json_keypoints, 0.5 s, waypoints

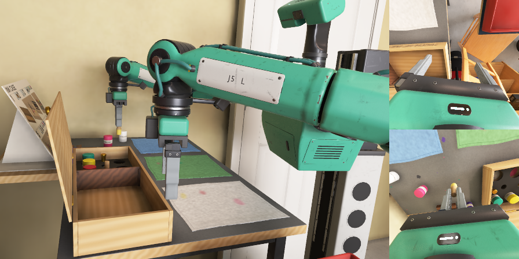R 680 -230 131, -1 0 -100, -22 98 0, 13. L 526 399 150, 0 0 -100, 0 100 0, 110. Base. Camera 566 925 351, -15 -97 -20, -99 14 6
{"right": {"points": [681.1, -229.7, 251.4, 683.3, -245.9, 131.4, 676.1, -214.1, 131.4]}, "left": {"points": [526.3, 399.0, 270.2, 526.0, 463.9, 150.1, 526.1, 333.9, 150.3]}, "base": [0.0, 0.0, 0.000]}

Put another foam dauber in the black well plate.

{"right": {"points": [702.6, -46.0, 241.2, 704.6, -59.8, 121.1, 698.3, -32.0, 121.2]}, "left": {"points": [526.1, 399.4, 270.1, 526.0, 464.3, 150.1, 526.0, 334.3, 150.2]}}
